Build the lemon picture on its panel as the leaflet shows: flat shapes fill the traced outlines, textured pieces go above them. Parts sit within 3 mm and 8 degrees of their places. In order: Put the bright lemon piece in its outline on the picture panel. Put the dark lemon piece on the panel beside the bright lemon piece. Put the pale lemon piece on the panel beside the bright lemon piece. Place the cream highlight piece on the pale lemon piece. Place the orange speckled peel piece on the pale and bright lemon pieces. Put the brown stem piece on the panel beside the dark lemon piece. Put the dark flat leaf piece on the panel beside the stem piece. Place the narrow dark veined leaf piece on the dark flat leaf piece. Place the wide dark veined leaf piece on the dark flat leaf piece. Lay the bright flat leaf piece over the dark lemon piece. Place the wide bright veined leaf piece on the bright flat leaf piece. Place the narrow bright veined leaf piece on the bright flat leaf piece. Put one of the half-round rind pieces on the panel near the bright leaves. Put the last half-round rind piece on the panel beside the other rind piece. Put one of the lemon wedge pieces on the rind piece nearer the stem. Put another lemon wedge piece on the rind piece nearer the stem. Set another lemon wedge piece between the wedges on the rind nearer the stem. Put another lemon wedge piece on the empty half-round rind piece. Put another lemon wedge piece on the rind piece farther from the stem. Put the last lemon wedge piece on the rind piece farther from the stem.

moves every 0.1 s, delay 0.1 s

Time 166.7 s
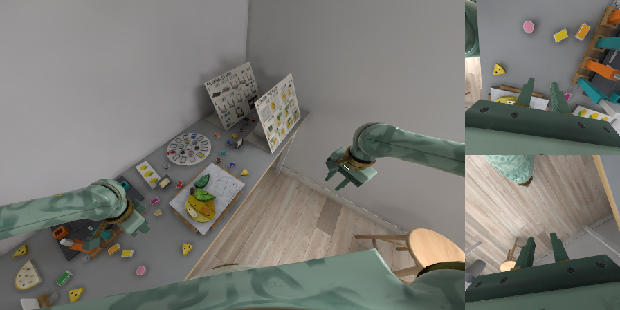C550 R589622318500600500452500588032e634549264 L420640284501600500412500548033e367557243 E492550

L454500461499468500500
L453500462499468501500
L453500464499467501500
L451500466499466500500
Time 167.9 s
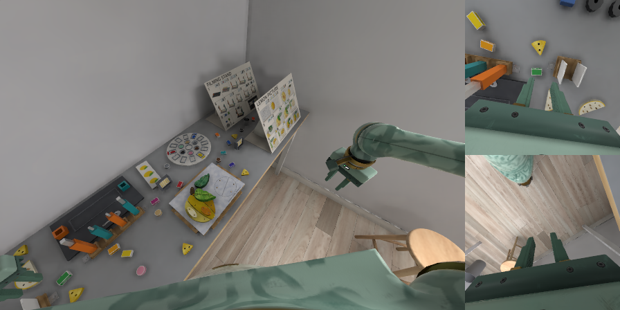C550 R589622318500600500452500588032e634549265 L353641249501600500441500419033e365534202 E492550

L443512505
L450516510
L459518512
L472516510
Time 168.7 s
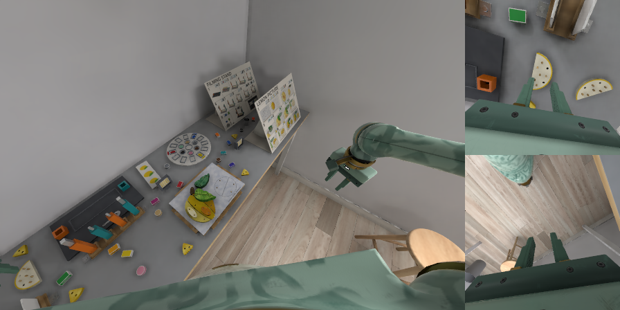C550 R589622318500600500452500588032e634549265 L327652254501600500444501417033e363546219 E492550

L501503500
hold
hold
hold
L500507500500501501534
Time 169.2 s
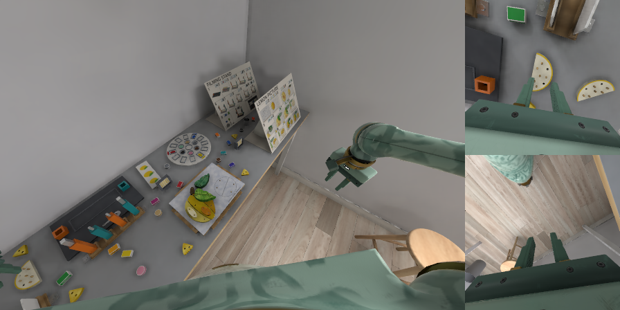C550 R589622318500600500452500588032e634549265 L327653254501600500444500417033e363546219 E492550

L500514499
L501519499
L500521500
L500520500
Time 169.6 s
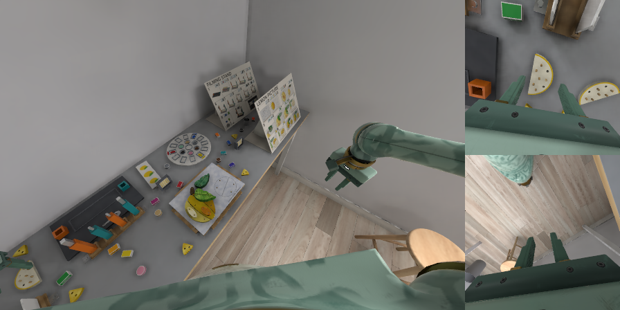C550 R589622318500600500452500588032e634549265 L327658254500600500443500418067e363550222 E492550

L500515499
L500510500
L500505500
L500502500
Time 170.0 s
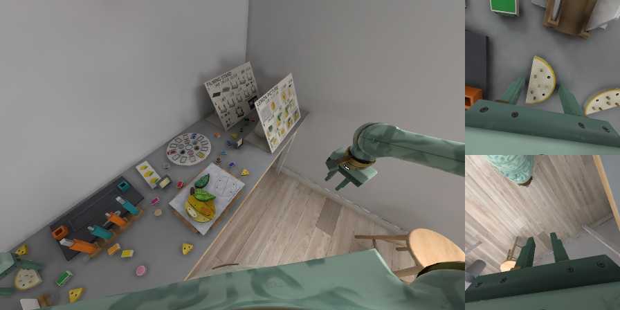C550 R589622318500600500452500588032e634549264 L327665254500600500443500418067e364555226 E492550

hold
hold
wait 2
L500500500500500500470
hold
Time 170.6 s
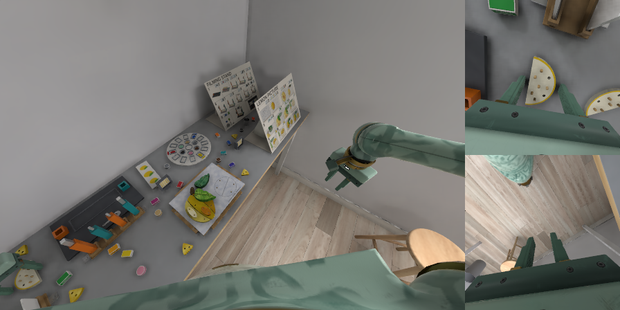C550 R589622318500600500452500588032e634549265 L327666254500600500443500418066e364555226 E492550

hold
hold
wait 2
L500496500
L500490500
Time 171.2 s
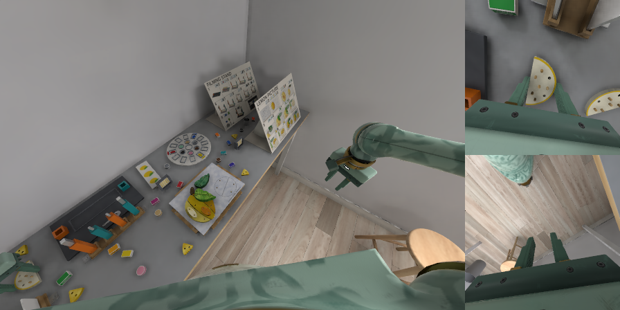C550 R589622318500600500452500588032e634549264 L327665254500600500443500418049e364555226 E492550

L502484502
L504479507
L510471518
L516462530
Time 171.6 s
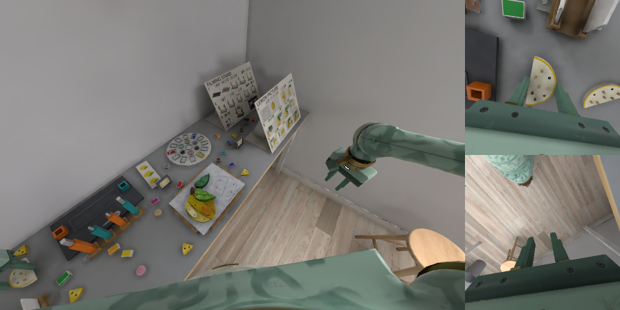C550 R589622318500600500452500588032e634549265 L329658256500600500443500418049e363551223 E492550

L521461540
L525468548
L528478553499504500500
L530487556499510500500e501505532
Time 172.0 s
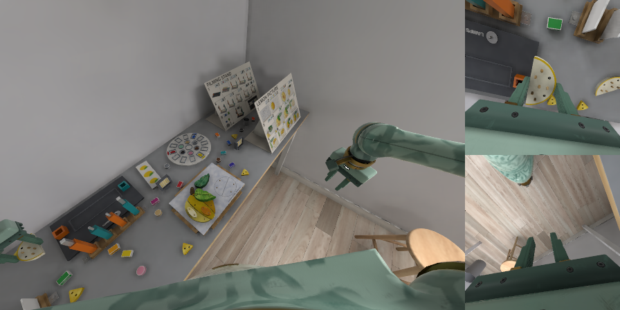C550 R589622318500600500452500588032e634549265 L339643277499600500441499419049e363546223 E492550

L531493557500516499500
L532495557501521499500
L534498555501526500500
L535499555501529500500
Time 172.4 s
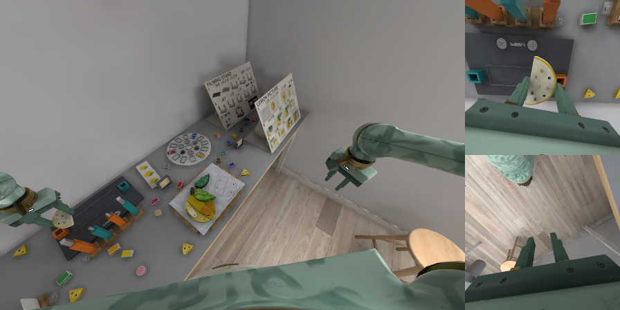C550 R589622318500600500452500588032e634549265 L353641301500600500420500440049e365550240 E492550

L537499553500531500500
L540500550500532500500
L543499547501534500500
L547499543501536500500
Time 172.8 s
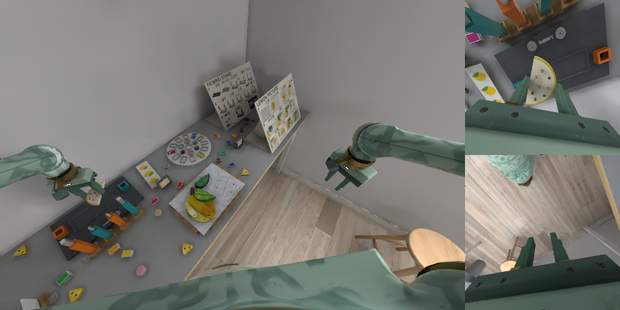C550 R589622318500600500452500588032e634549264 L370641322500600499401500483049e373554258 E492550

L552499537501534500500
L556500531500530500500e523504532
L559500525500522500500e523502529
L561499518500511500500e522501525
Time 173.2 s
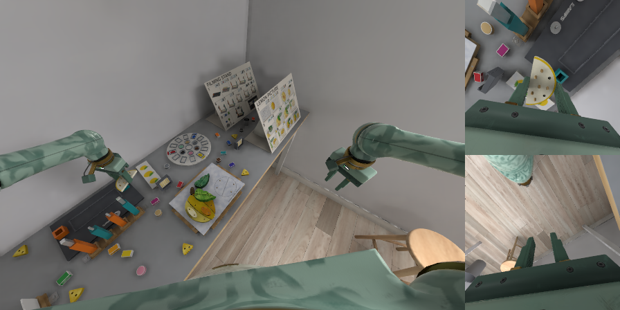C550 R589622318500600500452500588032e634549265 L390641335500600500403500524049e380556269 E492550

L563499513e522501523
L563499509
L564500506
L564500504
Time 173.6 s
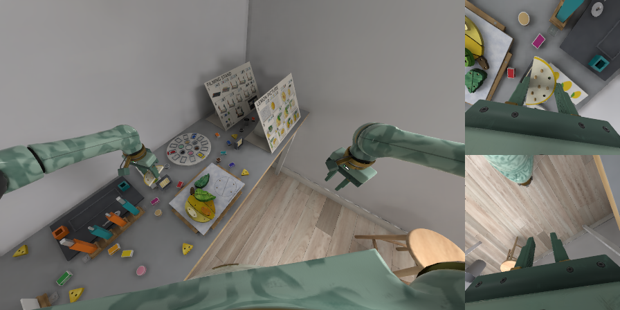C550 R589622318500600500452500588032e634549265 L417641341500600500404500529049e390557279 E492550

L564501502
L564501500
L564502499
L564505498e540503518
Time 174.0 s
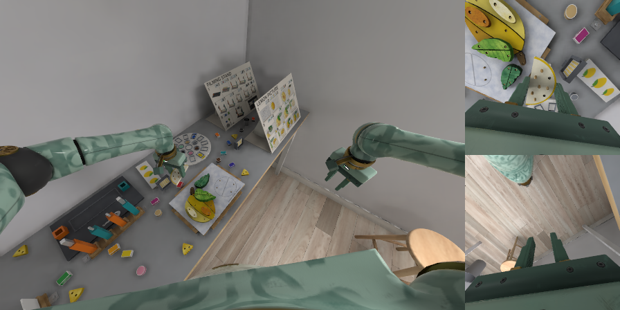C550 R589622318500600500452500588032e634549265 L447642342500600499404500529049e406560290 E492550

L563509497501500500500
L562514497
L557520497
L548523498
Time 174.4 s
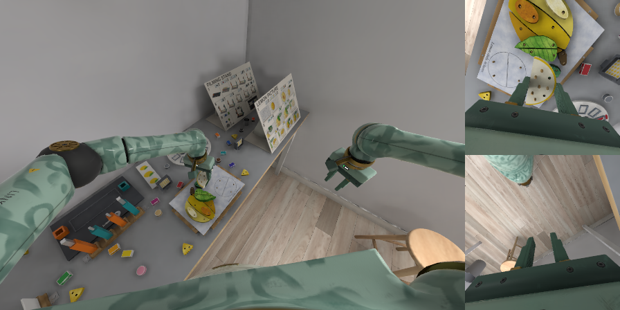C550 R589622318500600500452500588032e634549265 L473649341499600499404500529049e427565295 E492550

L536522498
L523518498
L512513499
L504509500
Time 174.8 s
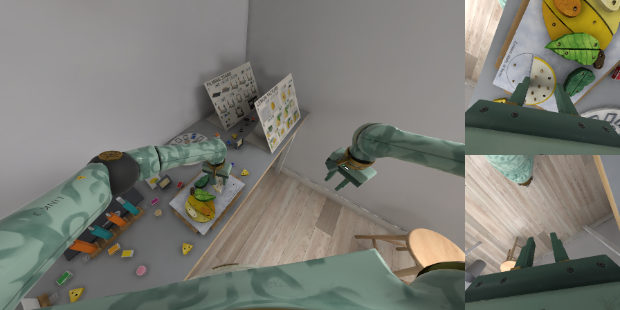C550 R589622318500600500452500588032e634549265 L484656340499600500404500529049e438570295 E492550

L500506500
L499503500
L499501500
hold
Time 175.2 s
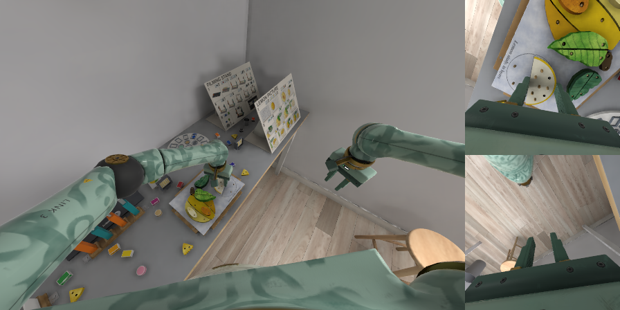C550 R589622318500600500452500588032e634549265 L485659340500600500404500529049e440572294 E492550

L500500500
hold
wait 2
L500502499
L501504498
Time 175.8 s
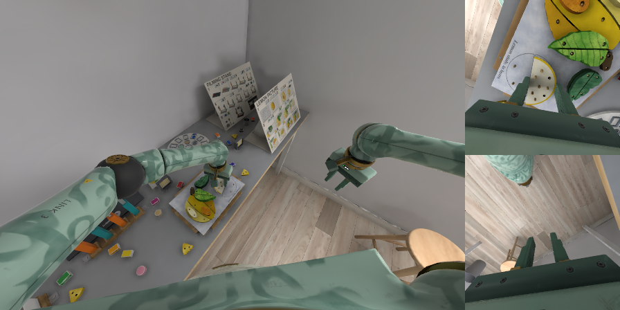C550 R589622318500600500452500588032e634549265 L485659340500600500404500529049e440572294 E492550

L501504498
L501504499
L500503500
L500503501
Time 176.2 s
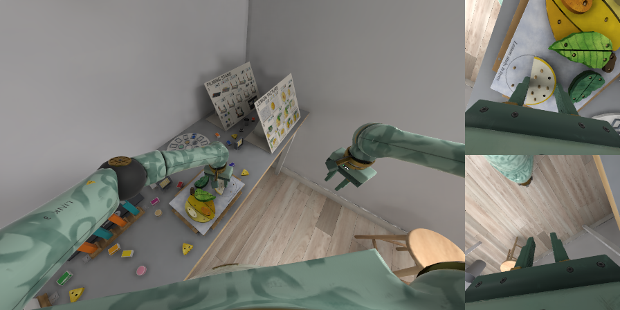C550 R589622318500600500452500588032e634549265 L485661340500600500404500529049e441573293 E492550

L500502501
L500503501
L500504500
L500505499
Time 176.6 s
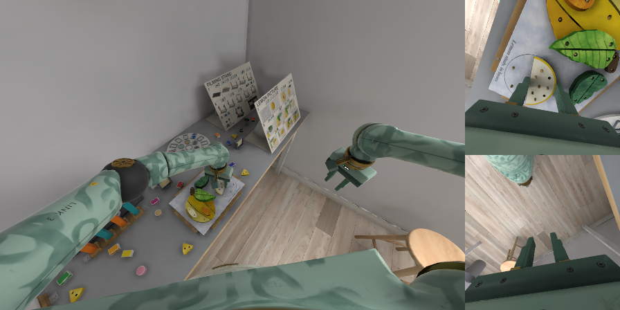C550 R589622318500600500452500588032e634549265 L485662340499600500404500529049e443574293 E492550

L500503499
hold
hold
L500501499500500500510
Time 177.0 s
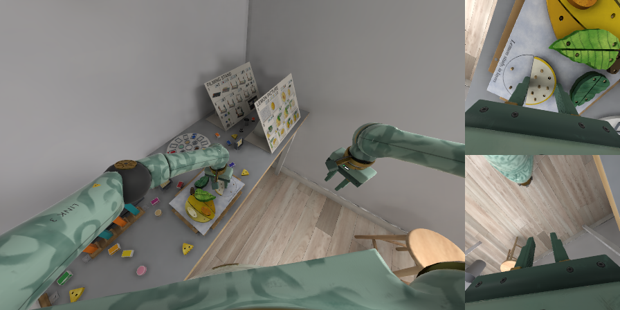C550 R589622318500600500452500588032e634549265 L485663340500600500404500529049e444575292 E492550

L500501499500500500509
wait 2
L500499500
hold
L500496500
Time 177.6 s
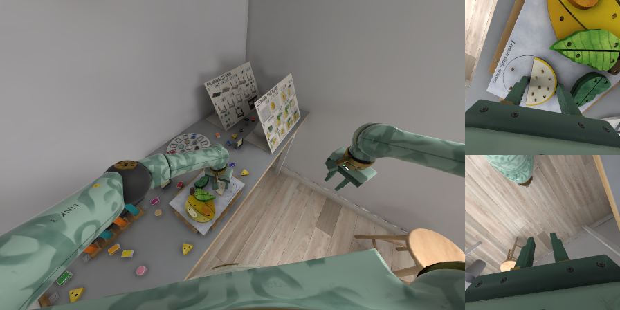C550 R589622318500600500452500588032e634549265 L485663340500600500404500529058e444575292 E492550

L499491500
L494487498
L486485496
L471482493e460483505
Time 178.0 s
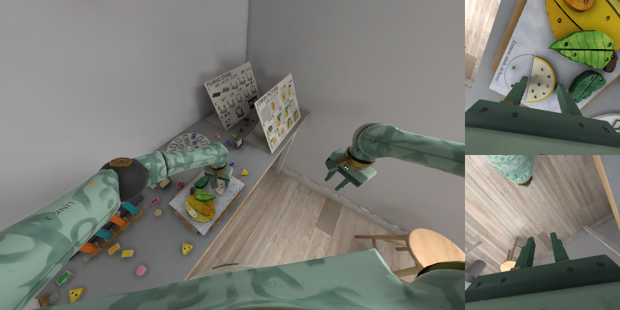C550 R589622318500600500452500588032e634549265 L485660340500600500404500529058e440573293 E492550

L456476489499501500500e445477502
L445473487499502500500e438476496
L441474488499503500500e440478489
L440477490499503500500e445481483
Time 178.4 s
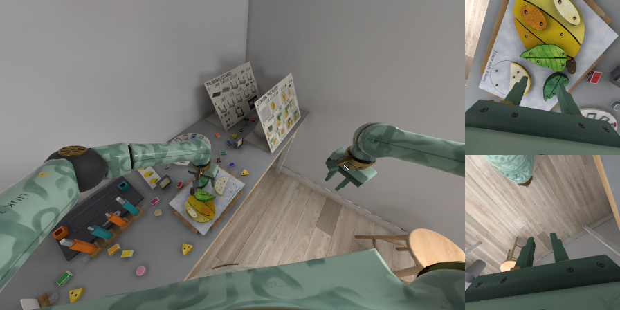C550 R589622318500600500452500588032e634549264 L465649335500600501405500531058e413562292 E492550

L439480492499503500500e450483479
L438484494499504500500e455486477
L436488497499504500500e460489475
L435493499499504500500e466493475
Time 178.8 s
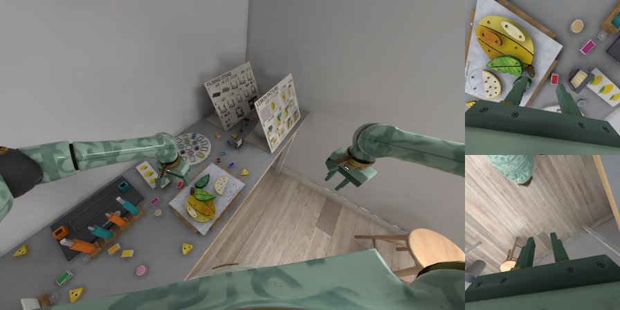C550 R589622318500600500452500588032e634549265 L439641332500600500407500536058e393556283 E492550

L436497501499505500500e472496475
L436502501500505500500e478499479
L436506502500505501500
L440510500500504501500
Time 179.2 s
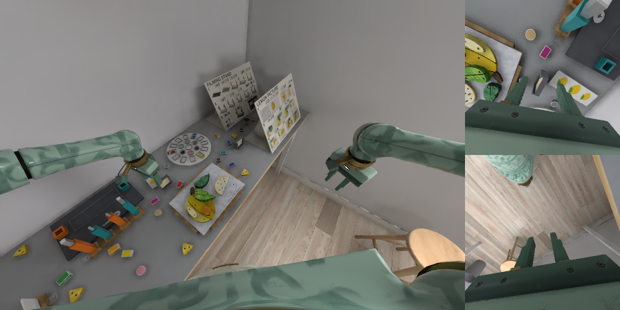C550 R589622318500600500452500588032e634549265 L415640333501600500409501542058e385555275 E492550

L447512499500504500500
L458511499
L472507499
L484504499500501501500
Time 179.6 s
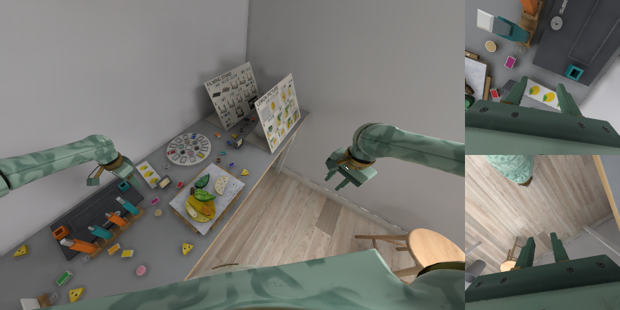C550 R589622318500600500452500588032e634549265 L393645332501600499412501547058e381558270 E492550

hold
L499500500
L500500500
hold
B499502502
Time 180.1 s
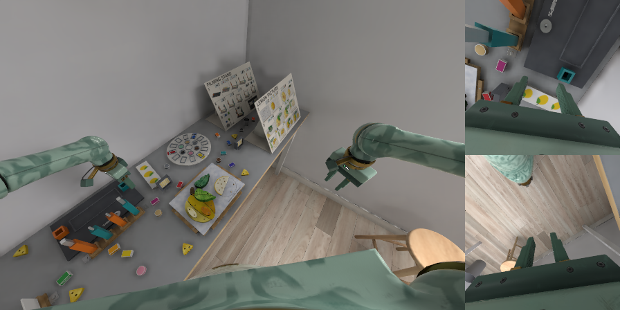C550 R589622318500600500452500588032e634549265 L388646332500600499412500547058e381559269 E492550

B498507509
B495515520
B492523531
B489530540
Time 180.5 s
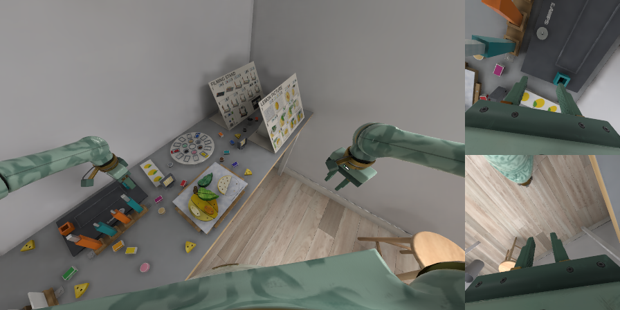C550 R588622318500600500452500588032e633549264 L388646332499600499412500547058e380559269 E492550

B487536548
B485540555
B484543560
B483545563
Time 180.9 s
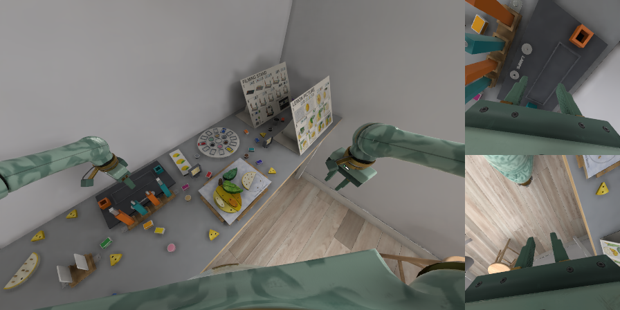C550 R589622318500600500452500588032e630549266 L388646332500600499412500547058e377559265 E492550

B482546563
B483545561
B484543558
B486538552
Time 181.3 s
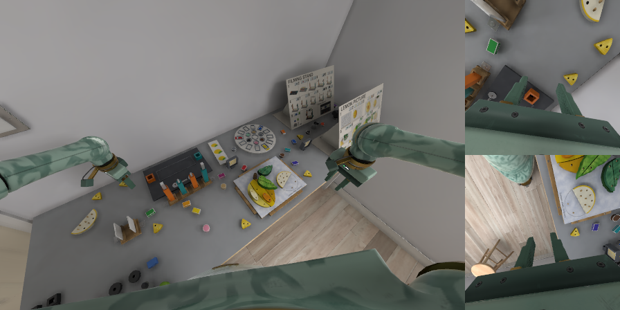C550 R589622318500600500452500588032e631549266 L389646332500600500412500547058e378559266 E492550

B488533545
B490527536
B493520527
B496511515
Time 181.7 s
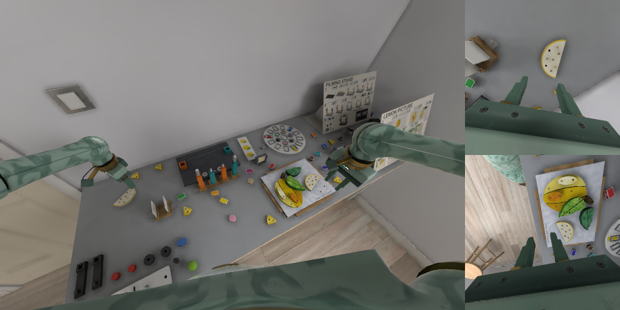C550 R589622318501600500452500588032e633549265 L389646332500600500412500547058e380559268 E492550

hold
hold
hold
hold
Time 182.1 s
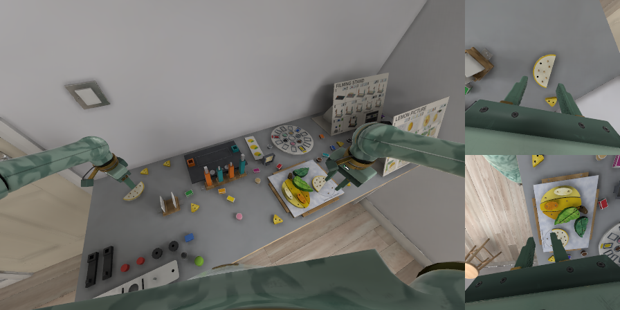C550 R589622318500600500452500588032e634549264 L388646332500600499412500547058e380559269 E492550

hold
hold
hold
L500507499500500500509
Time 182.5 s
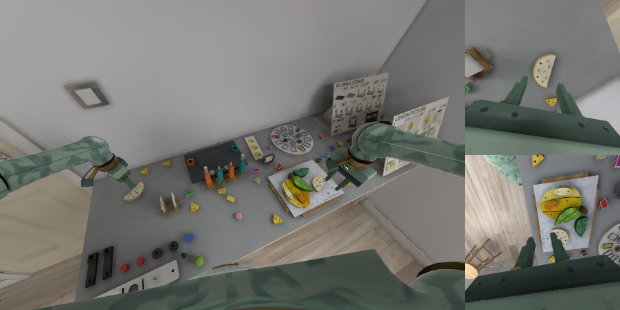C550 R589622318500600500452500588032e634549265 L388646332500600499412500547058e381559269 E492550

L499515498
L499523498501500500500
L500526499
L501527499
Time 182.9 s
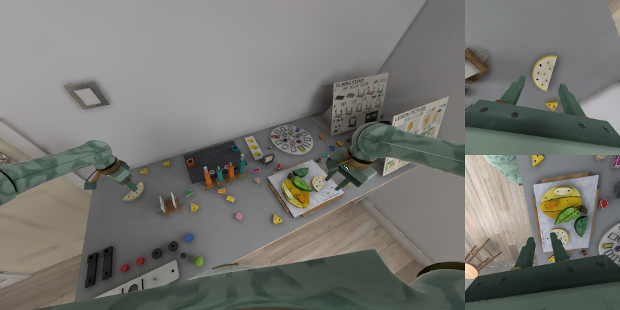C550 R589622318500600500452500588032e634549265 L388652332500600500412500547067e382562270 E492550

L500524499
L500520499
L500515500
L500509500
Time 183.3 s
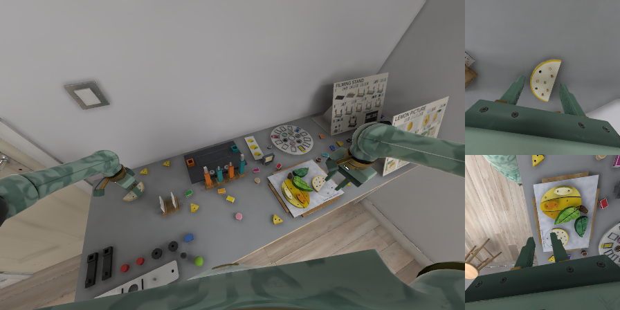C550 R589622318500600500452500588032e634549265 L388663331500600500412500547067e388569272 E492550

L500505500
hold
hold
L500500500
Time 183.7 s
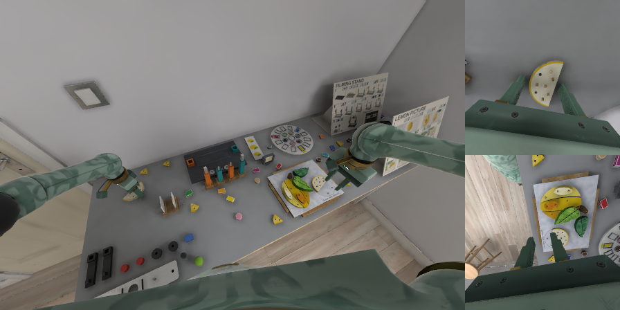C550 R589622318500600500452500588032e634549265 L388666332500600500412500547067e388570272 E492550

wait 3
R501500492 L500499499500500500470
R503500483
R505499471
R506499462
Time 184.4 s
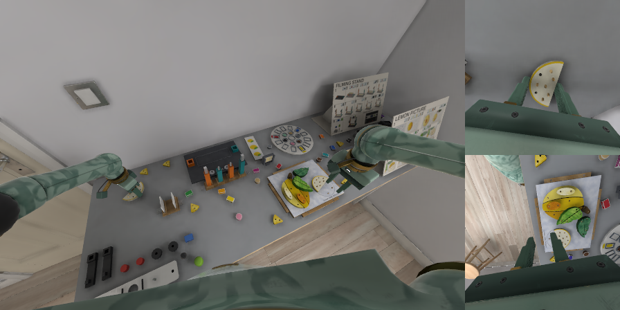C550 R589622315500600500452500588032e635547262 L388666331500600500412500547049e388570272 E492550

R506500462 L500494500
R505500467 L501488499
R504500476 L506482498
R503500484 L514477497500501500500
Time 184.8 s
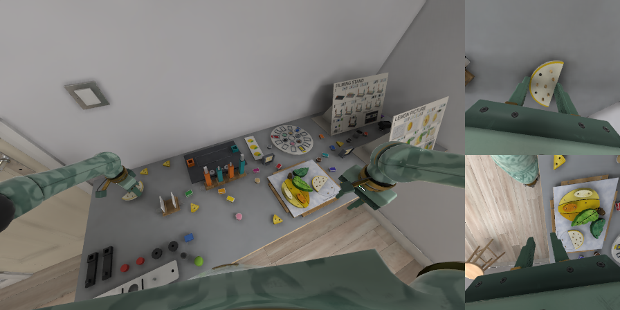C550 R592622299501600500452500588032e638535251 L388662331500600500412499547049e386567271 E492550

R502500492 L525467494499502500500e486477496
L537460491499503499500e486473496
R500499499500500501500 L546460488499504499500
L550465486499505500500
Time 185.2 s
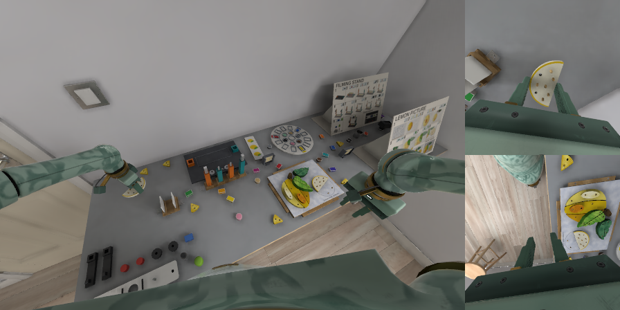C550 R592622296500600500452500588032e638534250 L401648329500600501413499550049e380557269 E492550

L554472485499506500500
L558479484499507499500
L560486483499508500500
L561491482499509500500
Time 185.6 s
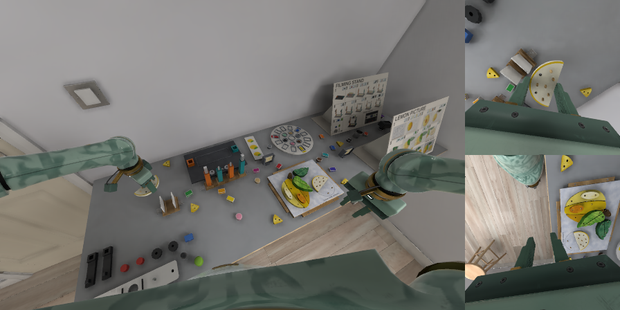C550 R592622296500600500452500588032e638534250 L421638323500600500418500557049e381554271 E492550

R500500500 L561494481500510499500
L560496479500511499500
L559498478500512500500e530502525
L559499477500513500500e535502526
